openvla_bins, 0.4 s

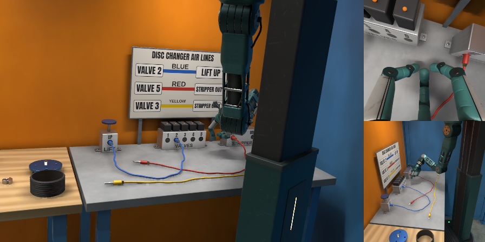R 164 73 1577, -22 75 62, 97 15 17, 20, tips 0 -22 152, 19 11 152, 10 -6 134. Base. Camera 1356, 8 -97 -24

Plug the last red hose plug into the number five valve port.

65 133 88 131 91 118 34 128 128 128 128 128 128 128 128 128 128 128 128
